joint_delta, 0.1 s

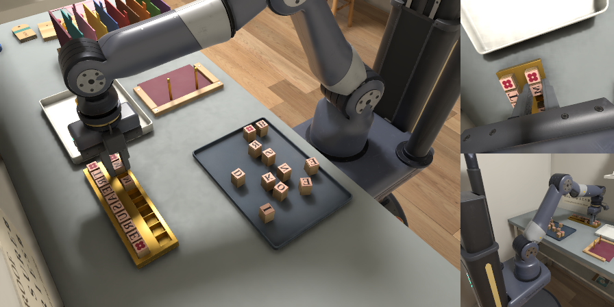R joints 10 42 56 0 82 80, 602 -94 829, 0 1 -100, -100 1 0, 20. Torso joints 284. Base. Camera 706 423 1390, -39 -55 -74, -82 58 0

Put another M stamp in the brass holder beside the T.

R501500502500498499514
